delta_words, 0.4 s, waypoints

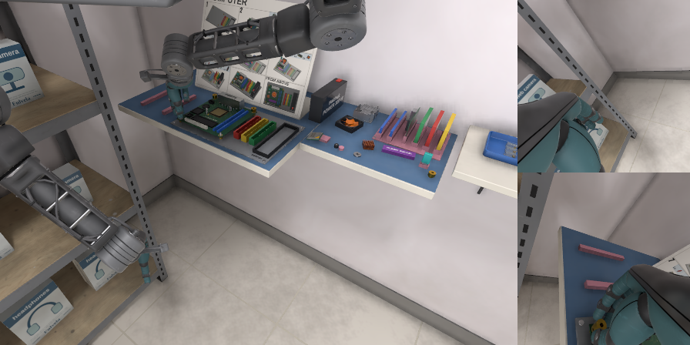R -228 449 806, 1 100 0, -33 0 94, 10, tips 15 34 124, 24 59 125, 6 59 125, -10 40 63. L -306 732 498, 0 100 -1, 34 -1 -94, 96, tips 15 12 123, 21 -106 124, 4 -106 125, -13 -107 122. Camera 1364, 0 64 77, 100 0 0

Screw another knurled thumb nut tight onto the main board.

R left 1 up 1 cw 14 tipleft 1 close 10t503527488i497485494m499486493r500501496 L left 1 tipaway 0
